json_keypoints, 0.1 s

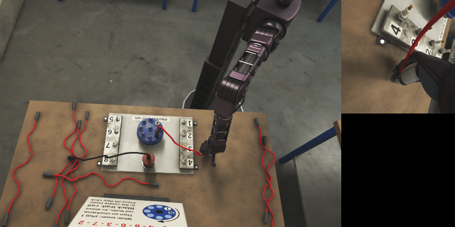R 132 -568 856, 49 26 -83, -85 -8 -52, 10, tips 11 26 106, 18 48 106, 3 50 108, -8 33 56, -18 33 50. Base. Camera 85 -1047 2069, -18 41 -90, 83 55 8
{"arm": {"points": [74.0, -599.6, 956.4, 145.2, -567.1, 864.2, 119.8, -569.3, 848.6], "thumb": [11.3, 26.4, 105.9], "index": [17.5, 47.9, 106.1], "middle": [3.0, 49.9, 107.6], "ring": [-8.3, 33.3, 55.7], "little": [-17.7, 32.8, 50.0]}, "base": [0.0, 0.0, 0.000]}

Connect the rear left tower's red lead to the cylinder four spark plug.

{"arm": {"points": [77.5, -596.2, 958.4, 144.1, -564.4, 863.3, 127.0, -565.9, 852.9], "thumb": [11.3, 47.2, 99.0], "index": [16.8, 38.5, 102.7], "middle": [3.7, 38.4, 102.0], "ring": [-8.4, 33.4, 54.9], "little": [-17.4, 32.8, 49.9]}, "base": [38.7, 27.8, -0.072]}
